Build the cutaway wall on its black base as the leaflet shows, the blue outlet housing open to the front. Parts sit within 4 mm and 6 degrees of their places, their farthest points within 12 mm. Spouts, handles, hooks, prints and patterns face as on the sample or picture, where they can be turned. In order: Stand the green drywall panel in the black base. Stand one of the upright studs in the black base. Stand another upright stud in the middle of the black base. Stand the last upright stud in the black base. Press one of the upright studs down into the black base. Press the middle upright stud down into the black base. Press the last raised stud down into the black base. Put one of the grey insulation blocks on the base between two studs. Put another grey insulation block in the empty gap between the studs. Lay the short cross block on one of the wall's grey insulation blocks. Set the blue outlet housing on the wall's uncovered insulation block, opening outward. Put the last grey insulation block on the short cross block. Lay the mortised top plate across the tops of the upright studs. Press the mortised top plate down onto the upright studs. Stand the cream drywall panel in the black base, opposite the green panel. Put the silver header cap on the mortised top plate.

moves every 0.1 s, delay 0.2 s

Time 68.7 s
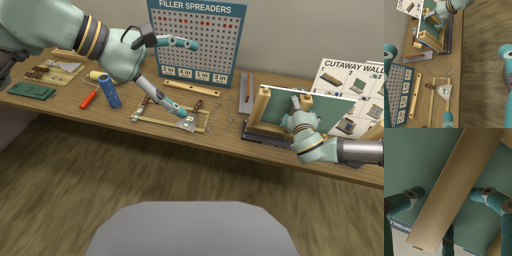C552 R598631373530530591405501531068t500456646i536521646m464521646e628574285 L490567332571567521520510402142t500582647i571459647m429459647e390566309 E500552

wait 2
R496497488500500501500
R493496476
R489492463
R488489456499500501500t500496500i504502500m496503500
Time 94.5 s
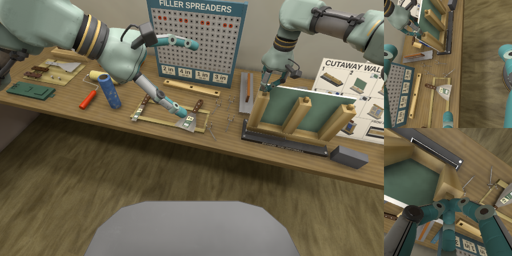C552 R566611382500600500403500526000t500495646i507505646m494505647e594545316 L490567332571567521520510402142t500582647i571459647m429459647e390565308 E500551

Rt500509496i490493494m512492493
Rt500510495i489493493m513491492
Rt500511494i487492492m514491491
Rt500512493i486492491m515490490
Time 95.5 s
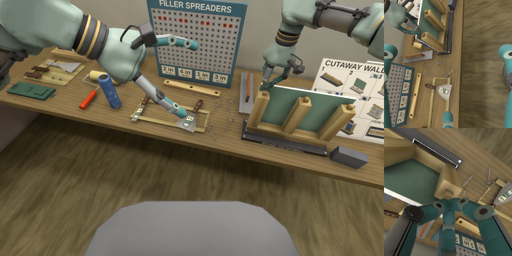C552 R567608381500600500403500526000t500494647i507505647m494505648e595543316 L490567332571567521520510402142t500582647i571459647m429459647e390565309 E500552

hold
R505498493500499505500t500500499i499499498m501499498
R511496487500498510500t500483501i513507501m487507501
R518495480500497517500t500467501i527516501m472516501
R523495474500496521500t500466500i531518501m468518500
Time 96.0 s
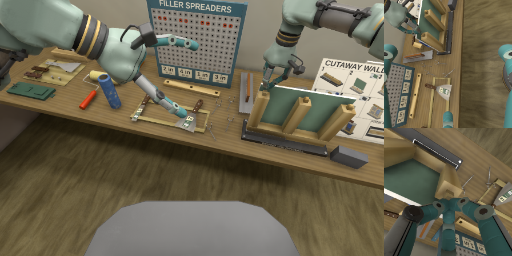C552 R567608381499600500403499526000t500494647i507505647m494505648e596543316 L490567332571567521520510402142t500582647i571459647m429459647e390565309 E500552

R528497468500495524500t500474498i523513499
R532500464501495525500
R538506460502494524500t500495499
R543511456504492523500
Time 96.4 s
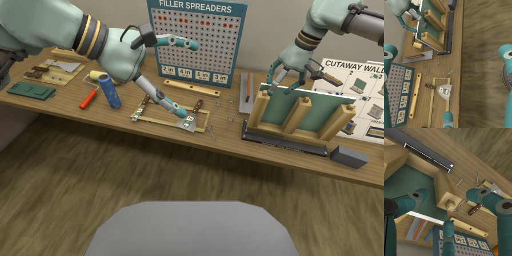C552 R572607374480598499404481522065t500459647i535521648m465521648e609546308 L490567332571567521520510402142t500582647i571459647m429459647e390565309 E500552

R549517455507488518500m500499499e545523448
R553521456510485514500
R555525458513484507500
R556527461514484502500
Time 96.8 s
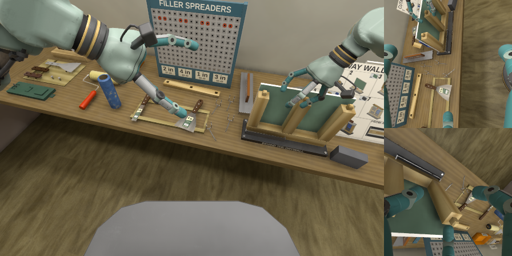C552 R584610362457590500411457514076t500454646i540523647m460523647e625554292 L490567332571567521520510402142t500582647i571459647m429459647e390565309 E500552

R558530465514485497500
R558530469513486493500
R555530474512486489500
R552529478511485486500
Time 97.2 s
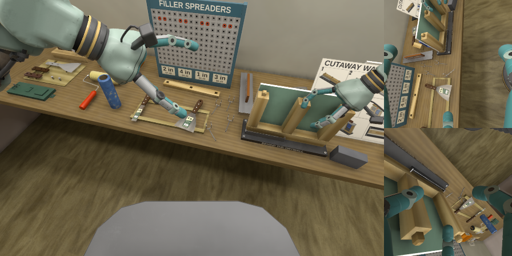C552 R601618350451587505413452492075t500454646i540523647m461522646e634560277 L490567332571567521520510402142t500582647i571459647m429459647e390565309 E500551

R546526483510483484500
R541523487508482483500
R537520490507481483500
R533517493506480484500
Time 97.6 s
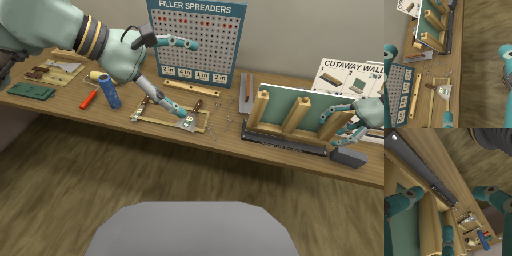C552 R618628344461592509410465473075t500454646i540523647m461522646e638562268 L490567332571567521520510402142t500582647i571459647m429459647e390565309 E500552

R531516495505479484500
R529515496504479485500
R528514497503479485500
R526514497502479485500
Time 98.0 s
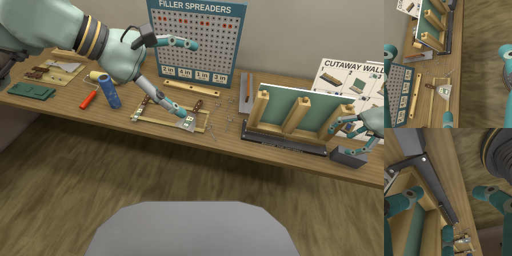C552 R630635341476597509414483453075t500454646i540523647m461522646e639563266 L490567332571567521520510402142t500582647i571459647m429459647e390565309 E500552

R525513498501479485500
R524513499500479485500e496503510
R523513499499479485500
R522512500498479484500
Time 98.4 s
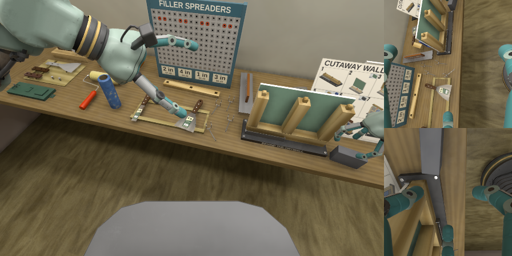C552 R639640341489599507425497434075t500454646i540523647m461522646e638565267 L490567332571567521520510402142t500582647i571459647m429459647e390565309 E500552

R520511500497480485500
R518509500496482486500
R515508500496485488500
R512506499496488490500
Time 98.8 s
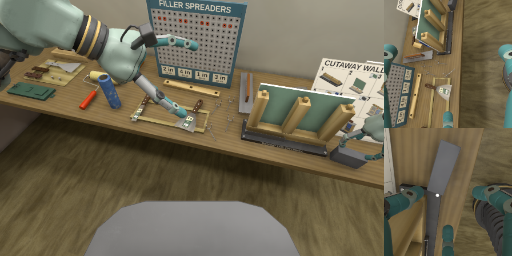C552 R647644341504600505442506419075t500454646i540523647m461522646e637566270 L490567332571567521520510402142t500582647i571459647m429459647e390565309 E500552

R508503499498492493500
hold
hold
hold
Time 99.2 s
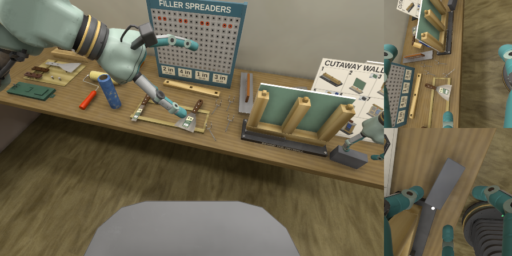C552 R652647341515599502455508411075t500454646i540523647m461522646e636567272 L490567332571567521520510402142t500582647i571459647m429459647e390565309 E500552

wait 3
R498498499
R498498500
hold
R498498500
hold
hold
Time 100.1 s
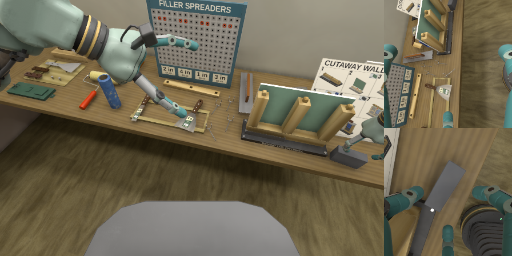C552 R652647341516599502457509410075t500454646i540523647m461522646e636567272 L490567332571567521520510402142t500582647i571459647m429459647e390565309 E500552

R500508499t500502500i497498500m503499500
R502518499t500506499i493496499m507496499
R503526499t500502500i498499500m502499500
R504528499t500505499i494496499m506496499
R503526499t500499501i502501501m497501501
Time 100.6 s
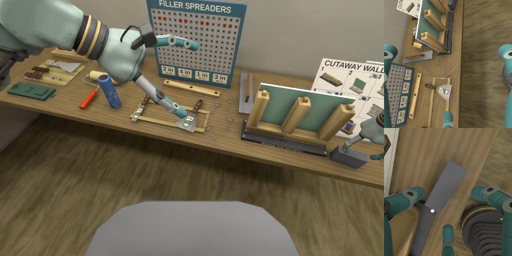C552 R652649341516599502457509410070t500456646i537522647m463521646e636568273 L490567332571567521520510402142t500582647i571459647m429459647e390565309 E500552

R502523499
R502519499
R502516499i502501500
R501510499
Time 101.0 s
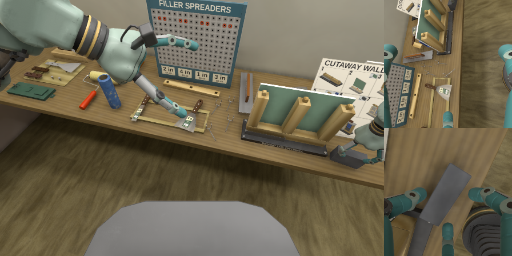C552 R654658341516599502457509410067t500458647i536521647m464520646e634572275 L490567332571567521520510402142t500582647i571459647m429459647e390565309 E500552

R500505499
R500501499
Rt500505500i496498500m504498500
Rt500512500i489494500m511494500
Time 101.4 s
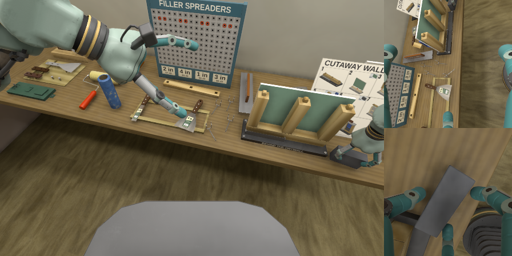C552 R654662341516599502457509410070t500457647i538522647m463521647e633575276 L490567332571567521520510402142t500582647i571459647m429459647e390565309 E500552

Rt500513500
Rt500508500i490494500m510495500
Rt500503499i497498499m503498499
Rt500506497i494495497m505495497
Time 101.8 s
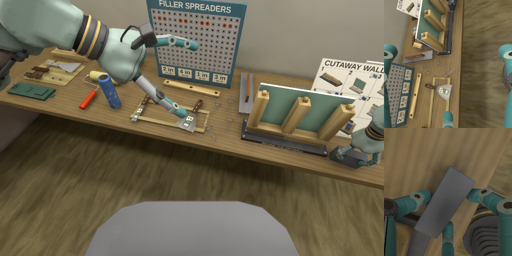C552 R655663341516599502457509410053t500466647i530518647m470517647e633575276 L490567332571567521520510402142t500582647i571459647m429459647e390565309 E500552

Rt500509496i492494496m507493496
Rt500509497m508494496
Rt500511497i492493497m509494497
Ri494493498m507494498
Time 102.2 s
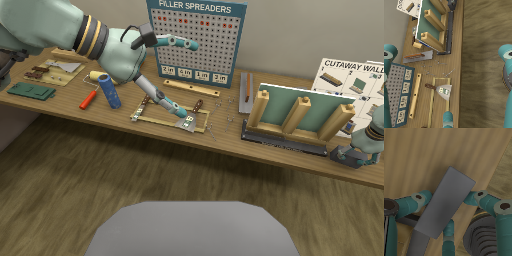C552 R655663341516599502457509410046t500467646i525517646m474516646e633575276 L490567332571567521520510402142t500582647i571459647m429459647e390565309 E500552

Rt500511497i496493498m504493499
Ri495494498m504494498
hold
R499497499
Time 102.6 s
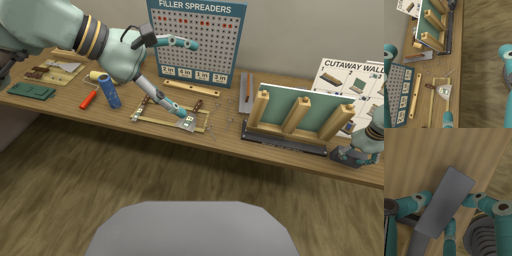C552 R654663341516599502457509410042t500467646i522516645m478516645e633575276 L490567332571567521520510402142t500582647i571459647m429459647e390565309 E500552

R499491499
R498483499
R497472497
R492466494500500500500
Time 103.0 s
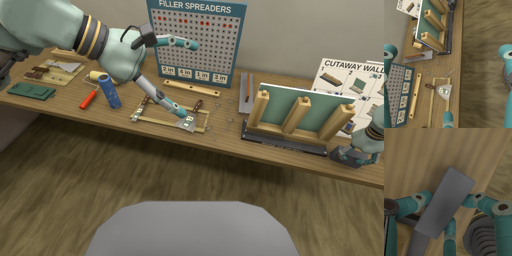C552 R654662341516599502457509410041t500467646i522516645m479516645e633575276 L490567332571567521520510402142t500582647i571459647m429459647e390565309 E500552

R479465487499497501500
R463469481498495502500
R448475478498492502500e510483482
R439480480499491501500
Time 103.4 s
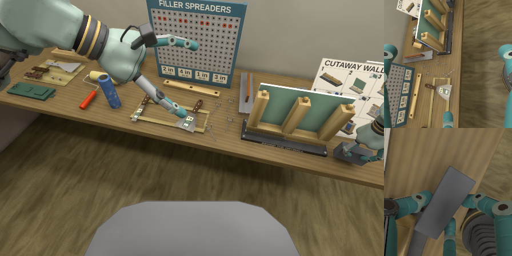C552 R653654340516599502457509410041t500467646i522516645m479516645e635570273 L490567332571567521520510402142t500582647i571459647m429459647e390565309 E500552

R434483490502489500500
R433484503506489498500
R438483518512491497500
R445482528516493495500
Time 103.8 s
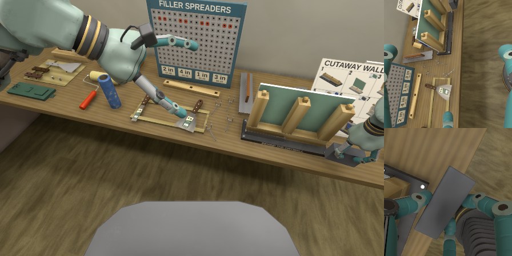C552 R636647335515599503466508406041t500467646i522516645m479516645e638566267 L490567332571567521520510402142t500582647i571459647m429459647e390565309 E500552

R457482531519496495500
R468484529519498495500
R478488523517499496500
R485491517514500496500
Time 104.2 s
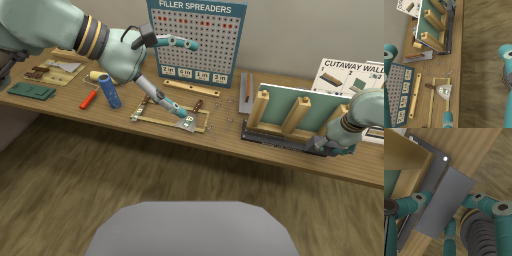C552 R619643342519597518475523406041t500467646i522516645m479516645e637566270 L490567332571567521520510402142t500582647i571459647m429459647e390565309 E500552

R490495511
R494499506506500498500
R497502503
R499503501
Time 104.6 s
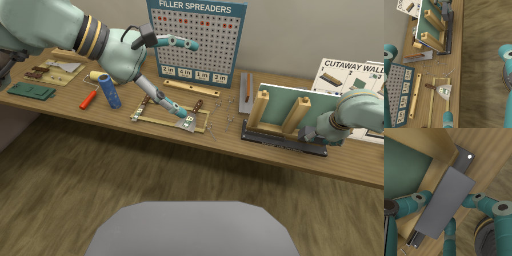C552 R613640349523591533476538411041t500467646i522516645m479516645e636567272 L490567332571567521520510402142t500582647i571459647m429459647e390565309 E500552

R500502500
hold
hold
hold
